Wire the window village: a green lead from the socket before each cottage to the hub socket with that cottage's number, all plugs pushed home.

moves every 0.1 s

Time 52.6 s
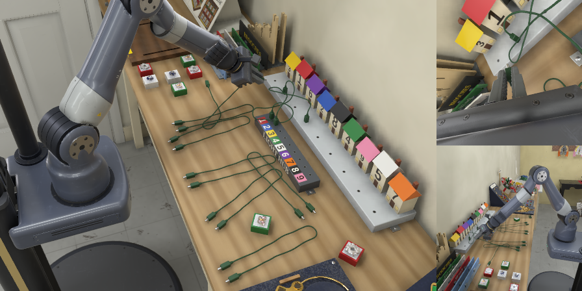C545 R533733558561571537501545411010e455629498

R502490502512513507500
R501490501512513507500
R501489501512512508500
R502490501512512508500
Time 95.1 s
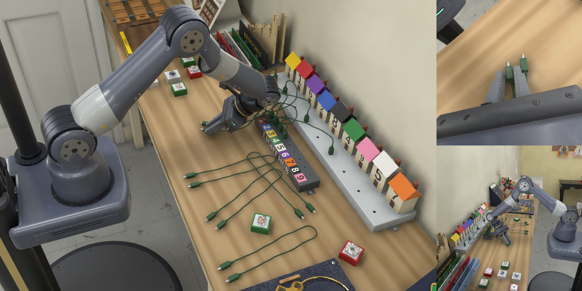C545 R491751519429570509512500599018e480648490

hold
hold
hold
R499494499
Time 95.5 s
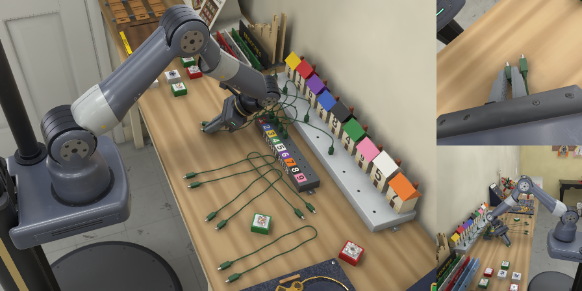C545 R491751520429570509512500599011e480648491

R500481498500499499500
R504468496501499494500
R510463493502499488500
R515464491502499484500
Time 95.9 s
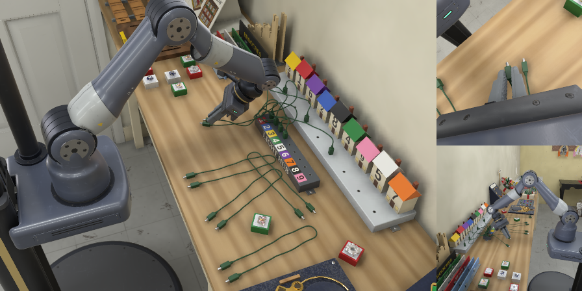C545 R494738518438578509510497599011e474638487

R517469491502498483500
R517476491503497483500
R518479490503498482500
R520482488502498481500
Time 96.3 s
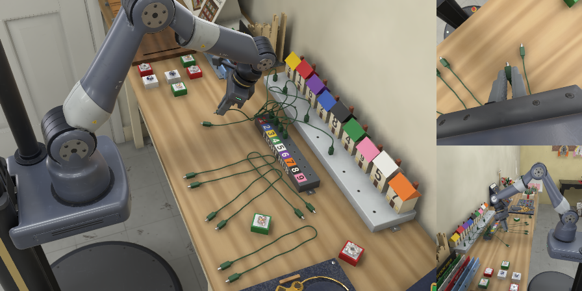C545 R502728514460591511505490599011e463626481

R522486488502498482500
R523490488502497482500
R524492487501497481500
R525494486501497482500
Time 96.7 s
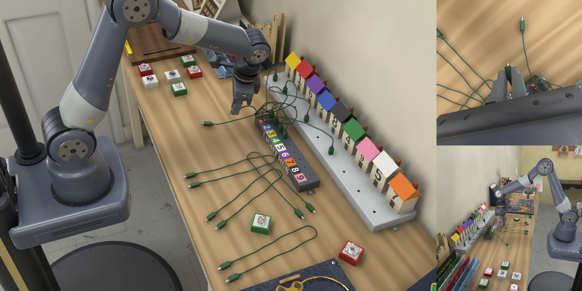C545 R512724509486598512498487599011e456620476

R527497485501497482500
R528499485501498481500
R527500486501498481500
R527499485500497482500
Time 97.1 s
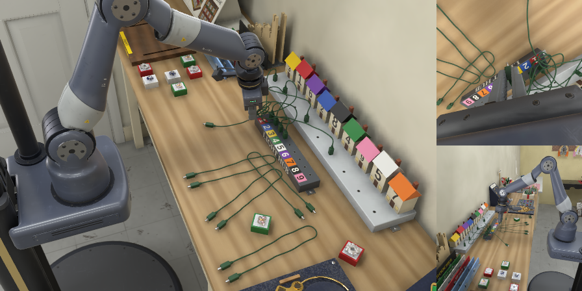C545 R525724503512598514490487599011e452618472

R527499486500497482500
R527500485500498481500
R527500485500498481500
R528500486500498482500
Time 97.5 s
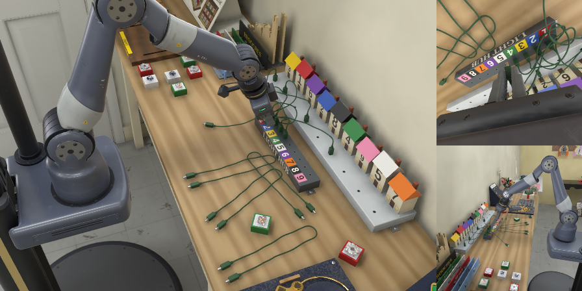C545 R537724497538591515483491598011e451617470

R528500486500498482500
R527500486499498481500
R526501486499498481500
R523502489499498484500
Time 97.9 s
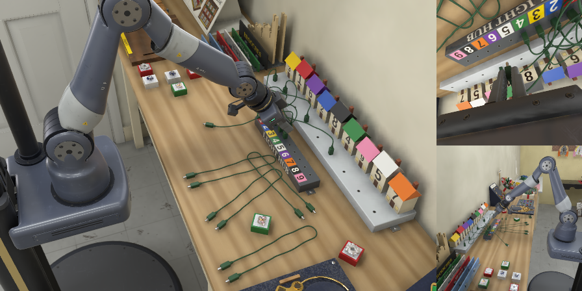C545 R549724491561578516479497598011e454618468

R518503493499499487500
R511502496499500492500
R504501498500500496500
hold
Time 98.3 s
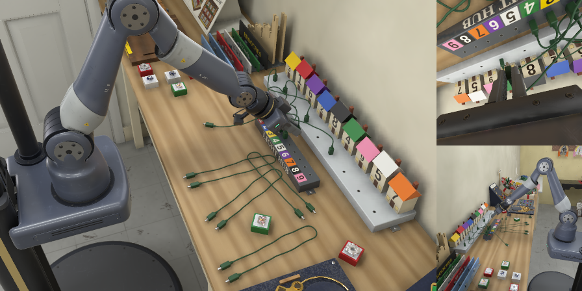C545 R553725490568571516478500598011e458620468

R499500499500500500500
hold
R499505500
R499517500
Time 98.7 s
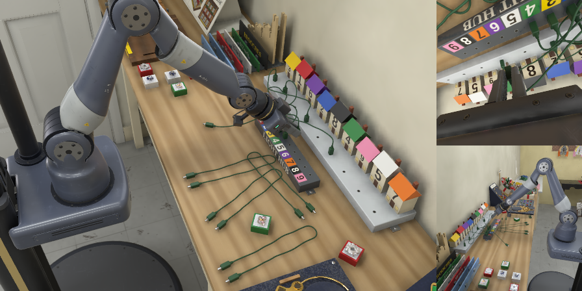C545 R553727490568572516478500597011e458621469

R500525499
R499527499
R499522500
R499516500
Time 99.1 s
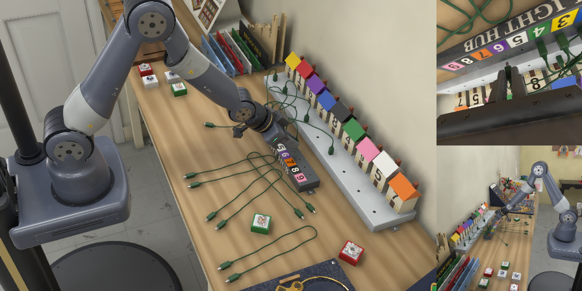C545 R553738490568572515478500598011e465625470

R499513500
R499512499500500501500
R499512499
R499515499500500502500
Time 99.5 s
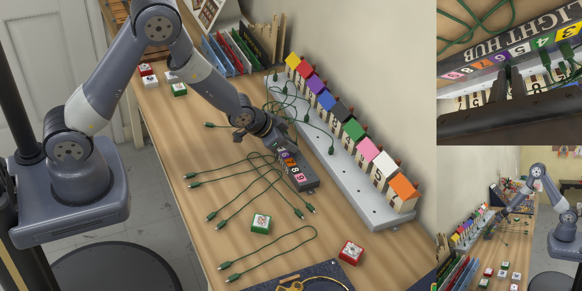C545 R553741490569571516478500597011e468628471

R499517499499500503500
hold
hold
hold
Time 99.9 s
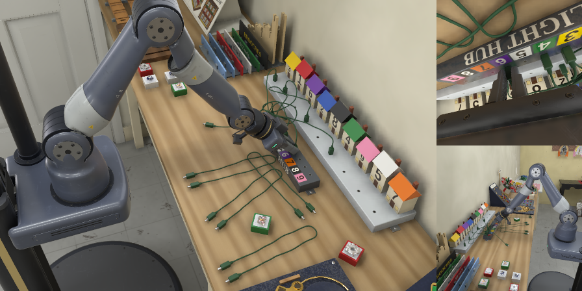C545 R553743490569571516478500597010e470629471

R499505499500500502500
R499500499500500501510
R499499499500500501508
hold
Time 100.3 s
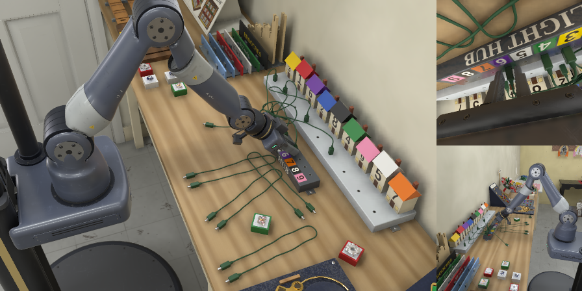C545 R553743490568571516478500597018e469629471

hold
hold
hold
R493487498500500501500
R487475496500501502500
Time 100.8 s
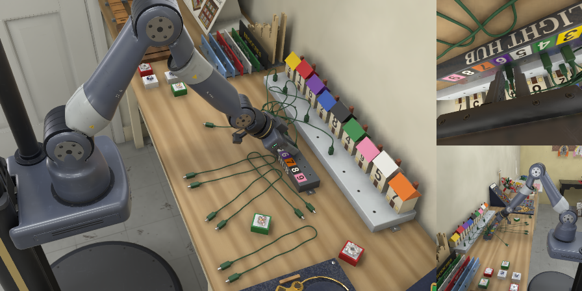C545 R552741490568572516478500597018e467627471

R489477494500501503500
R494487498500501503500
R497490502501500503500
R496490502502500504500
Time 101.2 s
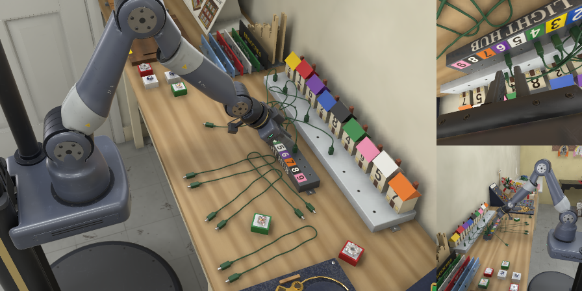C545 R549733489565575515479499598018e460622469

R496490499501500504500
R497490498501500503500
R497490498501500503500
R497490498500501503500
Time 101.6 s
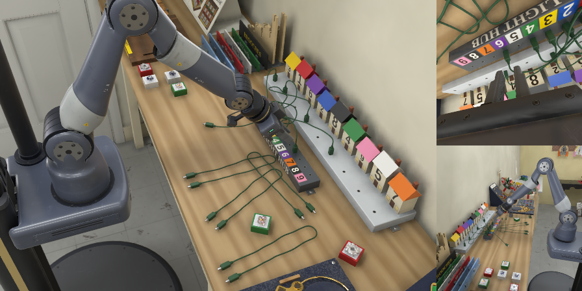C545 R547729489561578516480496598018e457620468

R497490498500501503500
R495488500501501505500
R490480503501502511500
R484475507502503516503
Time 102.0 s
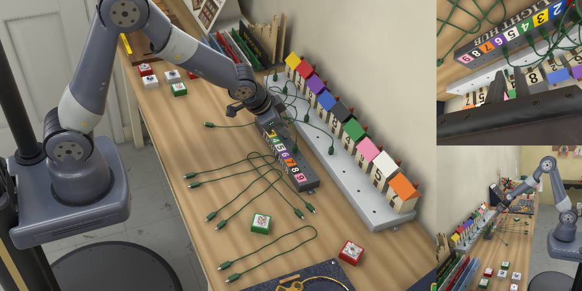C545 R545723489553584515482493598018e453617467

R478478513502504518500
R474486519501504518500
R471492524501504518500
R469497527501505518500
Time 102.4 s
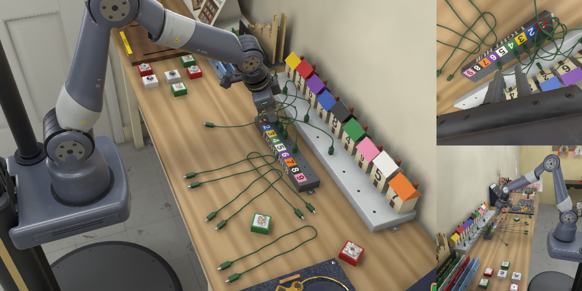C545 R534716497530594514491488599021e448615468

R468499528500505518500
R467500528500504519500
R468500528500504518500
R468501528500505518500
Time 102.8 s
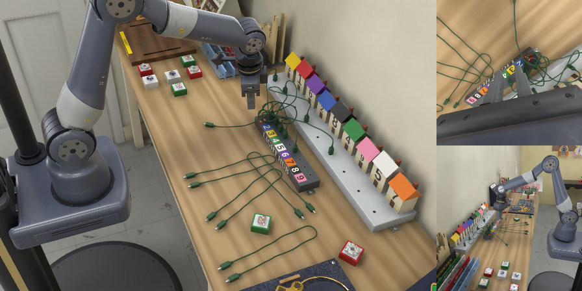C545 R520716509505599513501487599021e449617473

R471505525499505518500
R474510522499504518500
R477517518499504518500
R481523513499505518500
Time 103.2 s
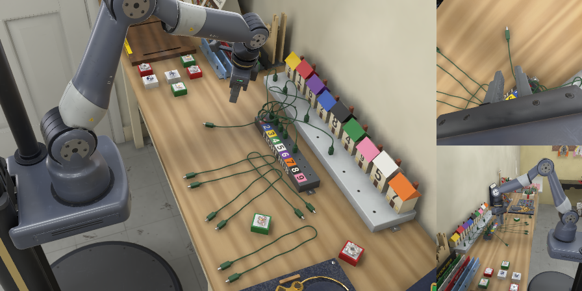C545 R509721519479597511511491599021e455621480

R486530509498505518500
R489533505498504517500
R493529502498503514500
R495522500499502510500
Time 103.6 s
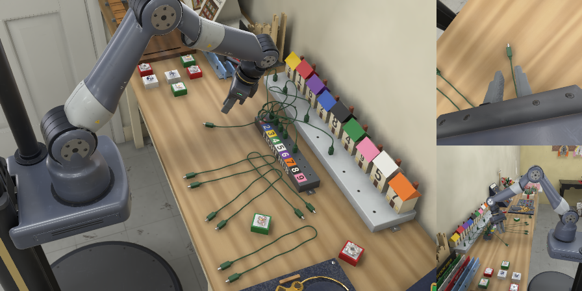C545 R504734522456589509519499598021e467632486

R497511500
R499502499500500501500
hold
hold
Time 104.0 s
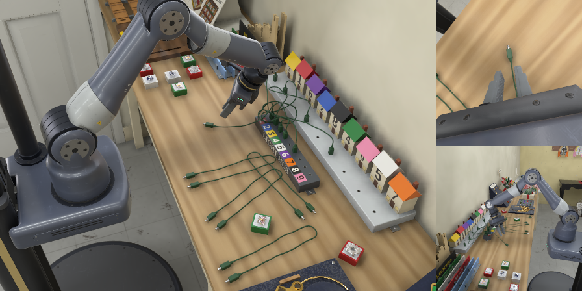C545 R503737522452587509519500598021e470635487

R494504501501502503500
R489509502502503508500
R485513503503505512500
R483515504504505513500
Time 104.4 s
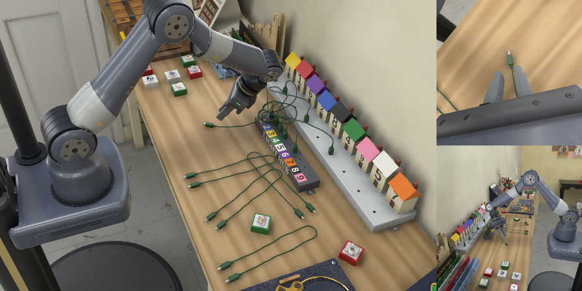C545 R500740523444582514524500597021e473638487

R483516504504505512500
R486515503503504510500
R489514502502503508500
R493512502501501505500
